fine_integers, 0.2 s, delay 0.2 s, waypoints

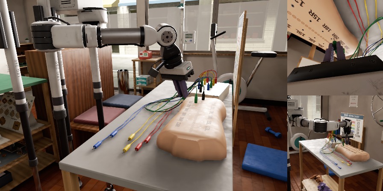R 700 -140 910, 23 29 -93, -90 44 -8, 10. Base. Camera 847 -860 1130, -37 88 -30, 92 38 -3
70014,-13973,90957,-14911,23472,1733,1027,0,0,0

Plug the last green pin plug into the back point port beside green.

74576,-7971,90412,-12600,22238,3775,0,-54,-29,0
